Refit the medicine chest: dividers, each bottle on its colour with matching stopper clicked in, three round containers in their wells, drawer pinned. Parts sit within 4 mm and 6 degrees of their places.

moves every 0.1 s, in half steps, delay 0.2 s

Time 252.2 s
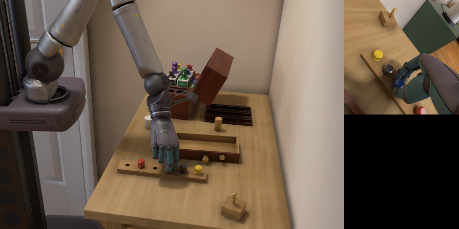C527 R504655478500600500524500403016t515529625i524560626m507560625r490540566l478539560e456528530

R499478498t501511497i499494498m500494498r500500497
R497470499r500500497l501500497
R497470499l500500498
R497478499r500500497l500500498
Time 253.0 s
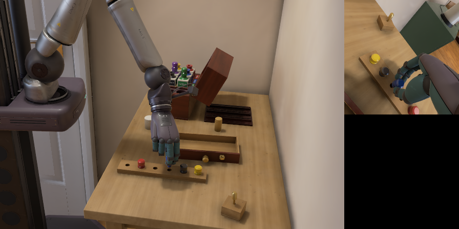C527 R504650478500600501524501403015t515529624i524559625m506559626r490540558l479540553e451525528

hold
R501478513r499501499l500501499
R503456531500498500500
R506436562499496498500
R506430588498494501500r500501499
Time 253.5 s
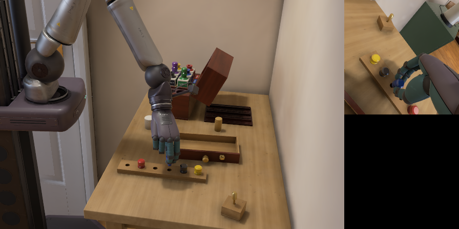C527 R504647481500600501524501403015t515529624i524559625m506559626r490541557l478541552e448523528

R509430608498492501500
R512436616500492500500t501512497i498493498m500494498r500502499
R512440620500492500500t501514496m500493497
R513444622500490500500t501515496i498492498m500492497
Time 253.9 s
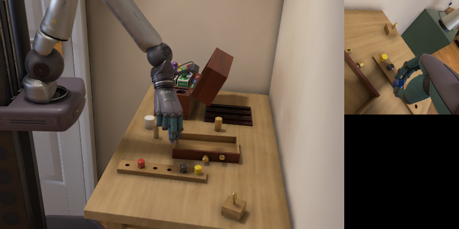C527 R506635498500600499528499404014t515529624i524559625m506559626r490542556l478541551e437518532

R512446623501490502500
R512448623501490502500
R513450625501492502500
R513452625500492500500e496500512
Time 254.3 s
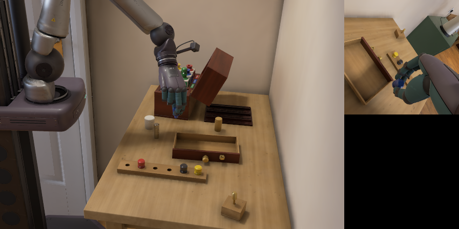C527 R509625522499600499534499406014t515529624i524559626m507559626r490543556l478541551e431516535

R514454626500490500500
R513456625500490500500
R514456626500490500500
R514460626501492502500
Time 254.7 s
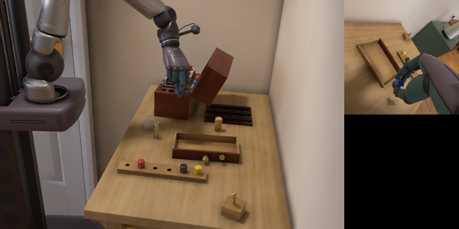C527 R511618541499600499539499408014t515529624i524559626m507559626r490543556l478541551e431517538

R515464628501492502500
R515468628500490500500
R513474629500490500500
R513480629500490500500
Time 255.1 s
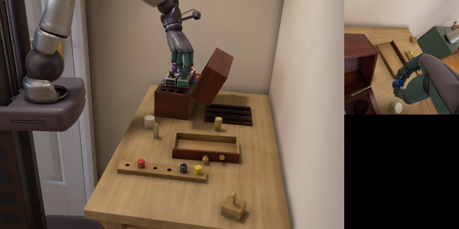C527 R514611564499600498544499410014t515529624i524559626m507559626r490543556l478541551e435519544

R514488631501490502500
R516498630500490500500
R515518621500490500500
R513536606500492500500
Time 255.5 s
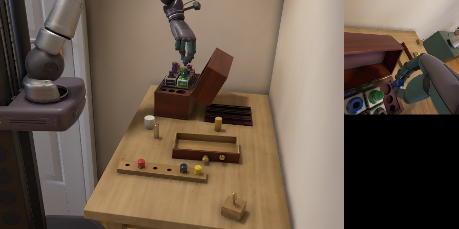C527 R517609587498600498549499413014t515529624i524559626m507559626r490543556l478541551e442525554

R507548571e539544546
R503550538
R500534512
R498518501502498499500
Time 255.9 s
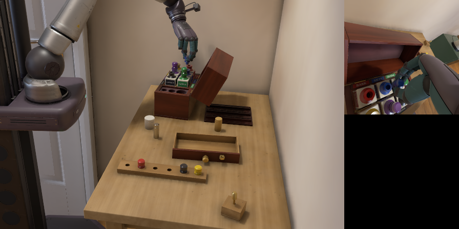C527 R519616602498600497552499415014t515529624i524559626m507559626r490543556l478541551e449532563

hold
R499500498
hold
hold
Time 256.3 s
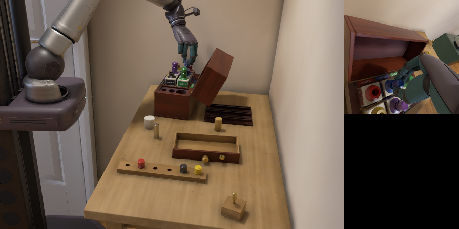C527 R520619602498600498553499415014t515529624i524559626m507559626r490543556l478541551e449533564

hold
hold
R498498497
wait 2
R497498495
R495500492501500497500
R496504490
R496508493
R498510497
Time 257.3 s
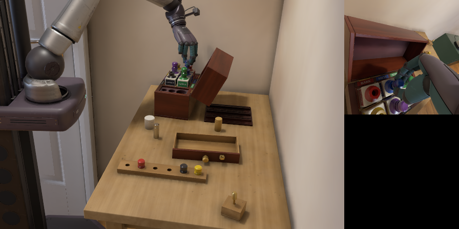C527 R519619602499600498553499415014t515529624i524559626m507559626r490543556l478541551e449532563

R499510498
R499510498
R496510498
R496508498
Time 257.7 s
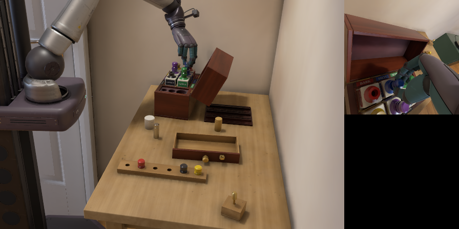C527 R520621601499600498553499415014t515529624i524559626m507559626r490543556l478541551e449533564

hold
hold
hold
Rt501508498i499496499m499496499
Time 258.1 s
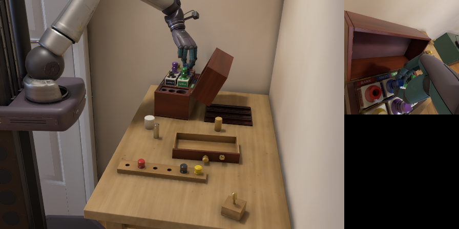C527 R519622601499600498553499415014t515529624i524559626m507559626r490543556l478541551e449533564

Rt499500500i500499500m500499500
Rt500498500i500502500m500502500
Rt500496500i500504500m501504500
Rt500494499i500510499m500510499r500499502l500499502
Rt500495500r500498505l500499504
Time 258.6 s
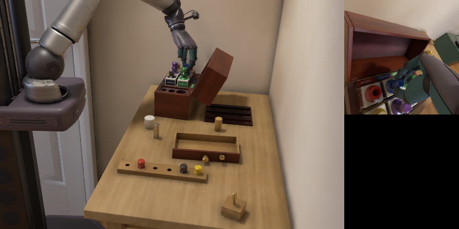C527 R519622601499600498553499415021t515526625i524562626m507562626r490543556l478541551e449533564

Rt500501500i500505499m499504499r500499504l500499503
Ri500501500r500497504l501499505
Ri500499500r500498504l501499504
Rl501499504
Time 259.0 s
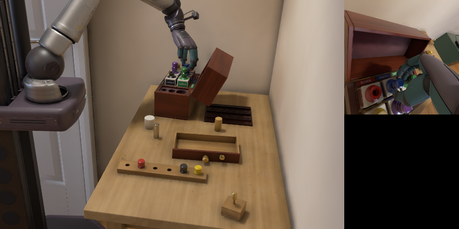C527 R519622601499600498553499415028t515525624i524569625m506568625r490540561l478540556e449533564

Rr500500502
Rr500500502
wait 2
R498476497t500490500i500509500m500509500r500501501
R495456489
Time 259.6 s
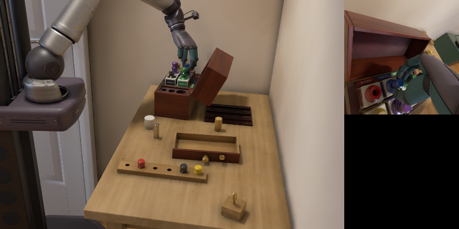C527 R519622601499600498553499415027t515526624i524568625m506568625r490540565l479539559e449533564

R487448456499502498500m500508500
R476458421
R468478390500504500500
R464494376
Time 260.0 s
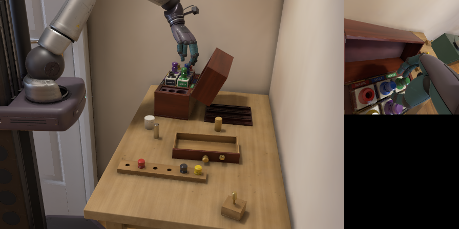C527 R517615593500600498552498415045t515516624i524577625m506577625r490540566l479539559e445528559

R461508371502504499500
R461514371502504499500
R462518370500506500500
R469520368
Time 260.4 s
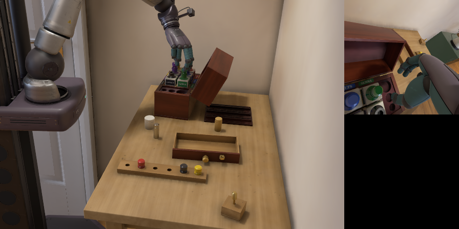C527 R511616574500600499550499414046t515516624i524577625m506577625r490540566l479539559e436520548

R473524368500504500500
R477526367500504500500
R483528369500504500500
R488528370500504500500
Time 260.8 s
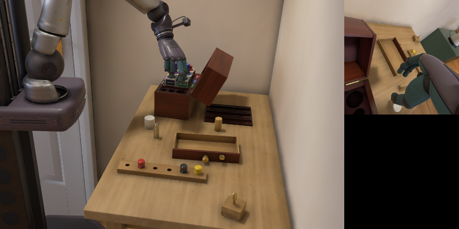C527 R507620551500600499548499412046t515516624i524577625m506577625r490540566l479539559e429516540

R495530368500504500500
R499532368500504500500
R506534368500504500500
R512536369500504500500
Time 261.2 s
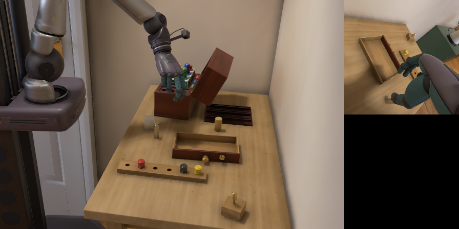C527 R506625528500600499546499411046t515516624i524577625m506577625r490540566l479539559e427515536

R516536372500504500500e540510477
R518538372500504500500
R521540373502506499500
R522544375
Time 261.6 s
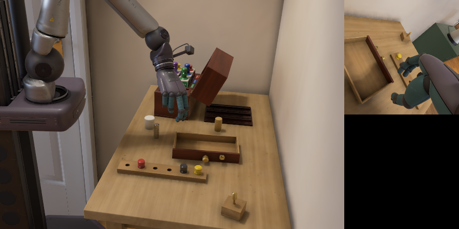C527 R508632506499600500544500410046t515516624i524577625m506577625r490540566l479539559e433517532

R522550377499504498500
R519554384499504498500
R515556408
R509552435
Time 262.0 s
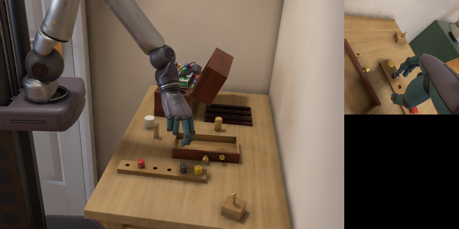C527 R512641485500600500541500409046t515516624i524577625m506577625r490540566l479539559e445521527

R502536466
hold
hold
hold
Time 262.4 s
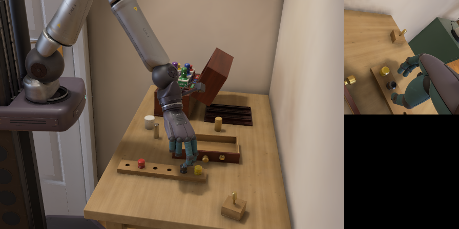C527 R514648476500600500541500409046t515516624i524577625m506577625r490540566l479539559e452526526

hold
hold
R500500500
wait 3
R499514503t500506500i500495500m500495500
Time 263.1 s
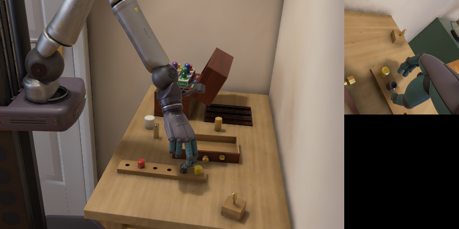C527 R514648476500600500541500409046t515516624i524577625m506577625r490540566l479539559e453526526

R499530506
R499540506t500506500i500495500m500495500
R498538504t500504500i500495500m500495500
R498524501t500504500i500495500m500495500
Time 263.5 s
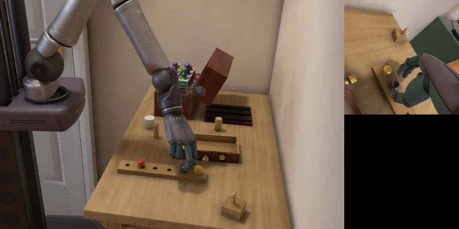C527 R514652477500600500541500409035t515522624i524572625m506573625r490540566l479539559e456529528

R498512501t500504500i500495500m500495500
R499502498t500504500i500495500m500495500
Rt500504500i500495500m500495500
Rt500505500i500495500m500495500
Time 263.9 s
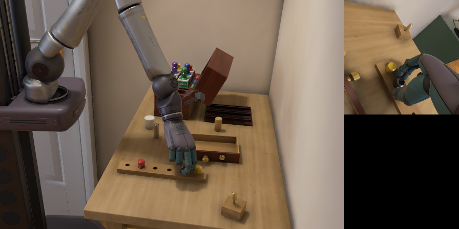C527 R514656477500600500541500409025t515526624i524566625m506567625r490540566l479539559e459531529

Rt500505500i500495500m500495500
Rt500505500i500495500m500495500
Rt500501500i499499500m500499500
Rt500507498i499498499m500498499r500500499
